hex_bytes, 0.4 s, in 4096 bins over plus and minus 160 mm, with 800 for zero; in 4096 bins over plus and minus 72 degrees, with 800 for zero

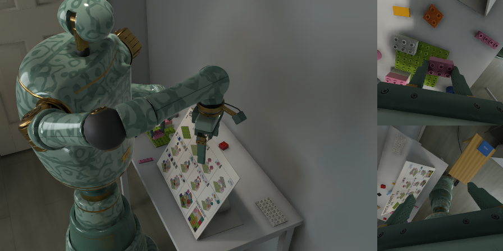R 66 790 877, 0 100 0, -33 0 -94, 110. L -121 1236 1452, 0 100 0, -82 -1 -57, 46. Base. Camera 1302, 1 63 77, 100 -2 0

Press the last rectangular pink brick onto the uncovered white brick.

8008008008008008000008D944D7D580D7F48A6AB0800800800
